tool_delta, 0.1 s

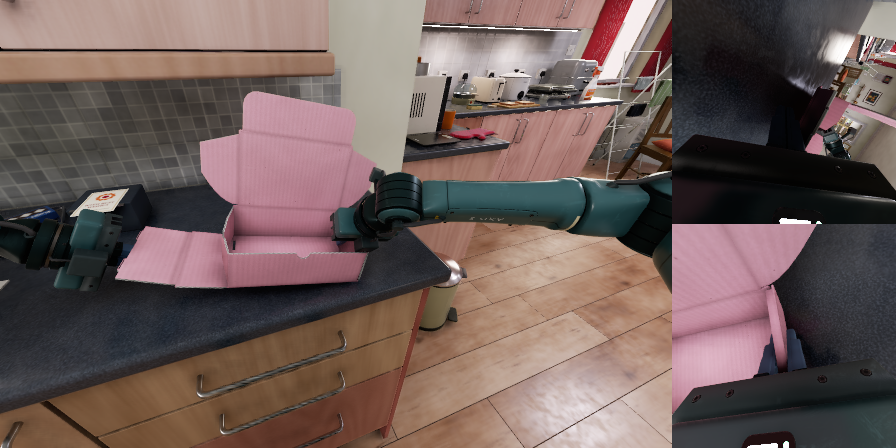R 18 326 437, -33 75 57, 94 21 26, 9. L -299 300 341, 69 58 43, 47 -81 34, 0. Base. Camera 356, 0 55 84, 100 0 0

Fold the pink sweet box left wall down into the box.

R497499506492501493497 L497518500495511504528 B500500500
